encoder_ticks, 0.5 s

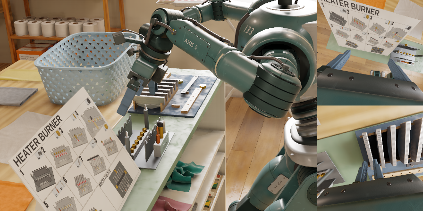R joints 85 56 -94 100 86 -82 51, 465 -282 86, 0 1 -100, -12 -99 -1, 18. L joints 0 101 26 129 97 -81 40, 386 336 313, 47 -3 -88, -7 -100 -1, 110. Torso joints 379. Base. Camera 88 1441 792, 19 -90 -40, -98 -18 -5
3015,2687,976,3181,3031,1114,2623,18,2048,3196,2348,3513,3156,1123,2498,110,379,0,0,2048

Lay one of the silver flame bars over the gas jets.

3001,2688,973,3175,3022,1131,2617,18,2048,3197,2348,3513,3156,1123,2498,110,379,0,0,2048
